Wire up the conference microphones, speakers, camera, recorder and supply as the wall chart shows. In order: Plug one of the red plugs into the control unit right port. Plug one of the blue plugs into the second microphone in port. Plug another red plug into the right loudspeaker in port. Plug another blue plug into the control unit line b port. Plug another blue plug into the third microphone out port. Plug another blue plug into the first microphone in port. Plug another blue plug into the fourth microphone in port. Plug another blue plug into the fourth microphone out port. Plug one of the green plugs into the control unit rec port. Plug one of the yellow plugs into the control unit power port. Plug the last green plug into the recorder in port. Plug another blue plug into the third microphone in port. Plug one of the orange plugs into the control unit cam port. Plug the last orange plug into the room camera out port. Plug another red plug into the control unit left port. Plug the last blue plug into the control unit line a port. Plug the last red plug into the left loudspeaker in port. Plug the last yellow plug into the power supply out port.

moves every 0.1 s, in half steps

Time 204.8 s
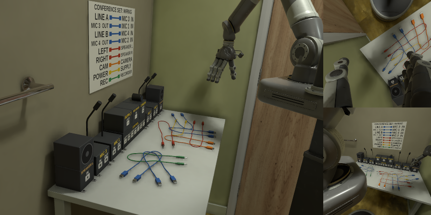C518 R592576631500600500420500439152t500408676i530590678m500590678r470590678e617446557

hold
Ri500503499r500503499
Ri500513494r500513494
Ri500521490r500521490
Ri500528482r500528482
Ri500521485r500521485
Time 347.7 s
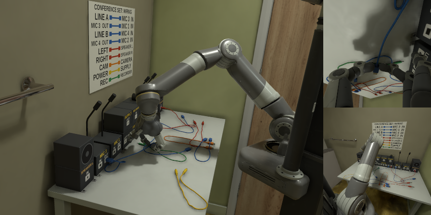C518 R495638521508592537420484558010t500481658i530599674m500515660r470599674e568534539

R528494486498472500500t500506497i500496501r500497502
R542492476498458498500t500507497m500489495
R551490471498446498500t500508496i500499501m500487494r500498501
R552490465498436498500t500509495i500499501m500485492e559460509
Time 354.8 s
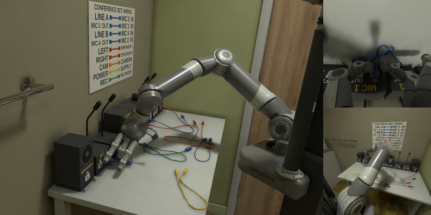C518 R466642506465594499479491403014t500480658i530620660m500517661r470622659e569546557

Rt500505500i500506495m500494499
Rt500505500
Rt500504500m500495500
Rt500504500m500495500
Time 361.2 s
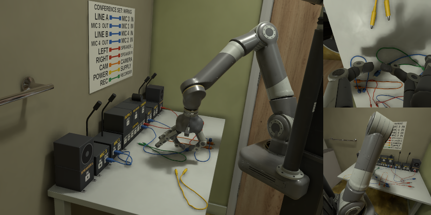C518 R534638517503598517403498525015t500480658i530624657m500518660r470625657e604515545

R498542500e473518518
R500538502500498500500
R500532502500498500500
R502524498
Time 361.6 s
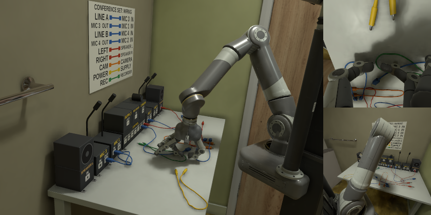C518 R534647517503598517403499522015t500480658i530624657m500518660r470625657e598519549

R502516498
R500512500
R500506502
R500504502
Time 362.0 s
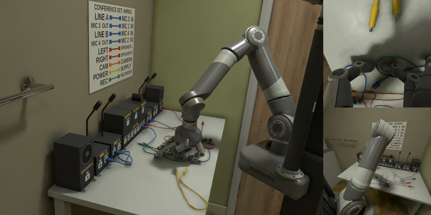C518 R534649517502598517403498522014t500480657i530624657m500518660r470625657e596520549

Ri500499501m500497499r500499501
Rt500502499i500496504m500494498r500496503
Rt500504498i500493506m500491496r500492507
Rt500499501i500501500m500502501r500501499
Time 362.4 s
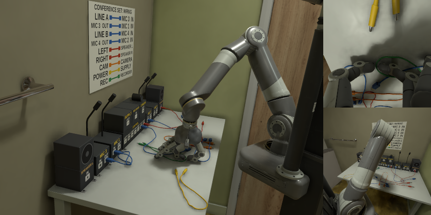C518 R534649517502598517403498522006t500482656i530623658m500512657r470620661e596520549

Rt500502502m500499502
Rt500503502m500499503
hold
Rt500504501m500496501
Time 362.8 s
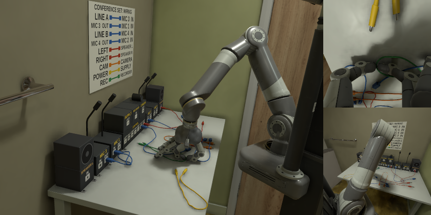C518 R534649517502598517403498522003t500485657i530624657m500511660r470622659e596520549

Rt500504501m500496501
Rm500496501
Rt500503501m500495501
Rt500504500m500495500
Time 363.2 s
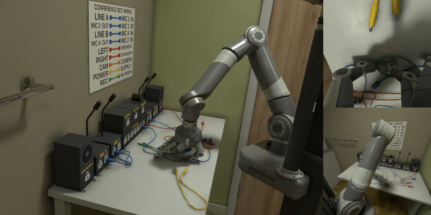C518 R534649517502598517403498522000t500487658i530624657m500509661r470622659e596520549

R500504500t500502498i500499501m500495497r500502498
Rt500508495i500494505m500486491r500499501
Rt500513491i500493506m500478485r500495504
Rt500514491i500493506m500476484r500492507
